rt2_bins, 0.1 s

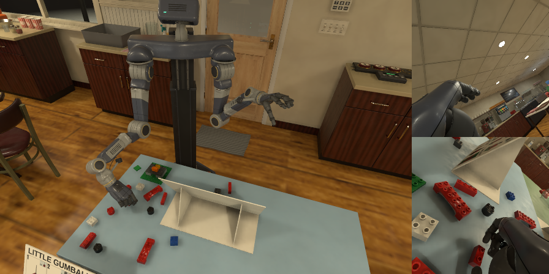R 528 -292 14, 0 0 -100, 52 85 0, 26, tips 16 18 106, 16 76 107, 6 44 74, -10 40 66, -21 39 60. L 467 389 448, 89 24 -38, -36 -9 -93, 96, tips 15 12 123, 21 -106 124, 4 -106 125, -13 -107 122, -28 -104 102. Base. Camera 1244 -9 955, -78 10 -61, 10 99 3

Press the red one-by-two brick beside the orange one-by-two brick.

0 129 128 127 128 128 128 185 128 128 128 128 128 128 128 128 128 128 128 128 128 128 128 128 128 128 128 128 128 0 128 128 128 128 128 128 128 128 128 128 128 128 128 128 128 128 128 128
